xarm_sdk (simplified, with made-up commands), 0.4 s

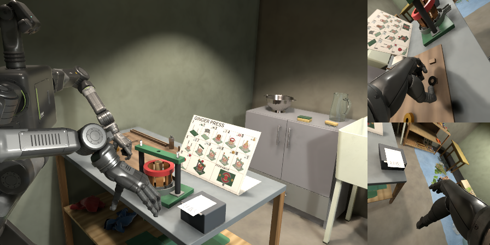R 400 -404 991, 0 0 -100, 99 -17 0, 96, tips 15 -12 123, 21 106 124, 4 106 125, -13 107 122, -28 104 102. L 313 285 836, 0 0 -100, -82 58 0, 25, tips 16 -19 107, 16 -74 107, 6 -44 74, -10 -40 66, -21 -39 60. Base. Camera 435 -1117 1434, 13 95 -28, 99 -13 1
right.set_servo_cartesian([400.1, -403.7, 990.5, -179.9, -0.1, 80.2])
right.set_gripper_position(850)
right.move_thumb(15.0, -12.0, 123.1)
right.move_index(21.1, 105.7, 124.2)
right.move_middle(4.0, 106.3, 125.3)
right.move_ring(-12.5, 106.7, 121.6)
right.move_little(-28.1, 104.4, 102.2)
left.set_servo_cartesian([312.9, 285.1, 836.1, -179.9, 0.1, -125.2])
left.set_gripper_position(222)
left.move_thumb(16.3, -19.0, 106.6)
left.move_index(16.5, -74.5, 107.3)
left.move_middle(6.1, -43.8, 74.5)
left.move_ring(-9.7, -40.2, 66.4)
left.move_little(-21.3, -39.2, 60.0)
base.move(0.0, 0.0, 0.0)

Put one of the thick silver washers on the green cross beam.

right.set_servo_cartesian([400.1, -403.6, 990.6, -179.9, -0.1, 80.2])
right.move_thumb(14.9, -12.0, 123.1)
left.set_servo_cartesian([312.6, 285.4, 815.5, -179.8, 0.2, -125.2])
left.set_gripper_position(224)
left.move_thumb(16.2, -19.0, 106.5)
left.move_index(16.5, -74.6, 107.3)
left.move_middle(6.1, -43.8, 74.8)
left.move_ring(-9.7, -40.2, 66.7)
left.move_little(-20.9, -39.8, 59.7)
base.move(0.0, -0.1, 0.0)
